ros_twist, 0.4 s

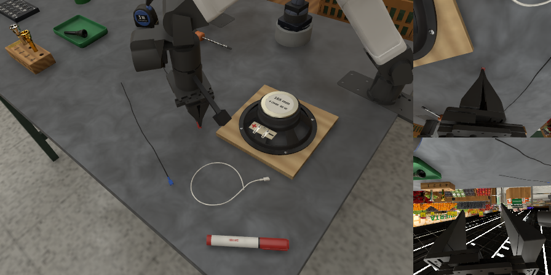R 285 -313 144, 85 9 -52, -19 97 -14, 75. L 413 59 17, -4 -13 -99, 94 -35 1, 0. Camera 675 442 515, -37 -52 -77, -73 67 -10

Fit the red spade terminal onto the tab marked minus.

right_twist: {linear: {x: 0.000, y: 0.000, z: 0.000}, angular: {x: 0.00, y: 0.00, z: 0.00}}
right_gripper: {position: 0.075}
left_twist: {linear: {x: 0.000, y: 0.000, z: 0.000}, angular: {x: 0.00, y: 0.00, z: 0.00}}
left_gripper: {position: 0.018}
